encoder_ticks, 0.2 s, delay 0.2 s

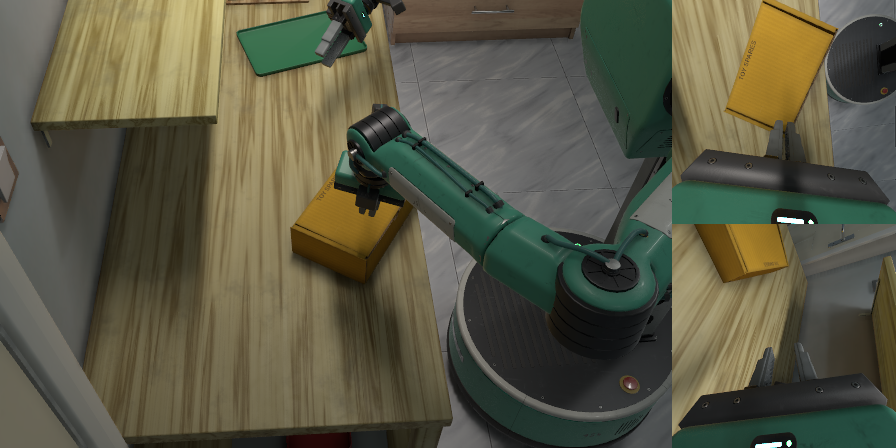R joints 95 67 -113 116 -92 9 88, 609 -218 176, 57 68 -45, 33 31 89, 30. L joints 96 46 -100 107 98 -71 -52, 567 165 161, 1 -23 -97, -93 34 -9, 5. Torso joints 603. Base. Camera 686 908 1048, -6 -63 -78, -100 8 0
3127,2814,757,3364,1001,2149,3049,30,3136,2569,911,3263,3164,1236,1461,5,603,0,0,2048

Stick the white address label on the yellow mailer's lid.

2849,2818,1080,3206,1436,2201,2570,30,3129,2524,920,3200,3196,1202,1386,9,603,0,0,2048
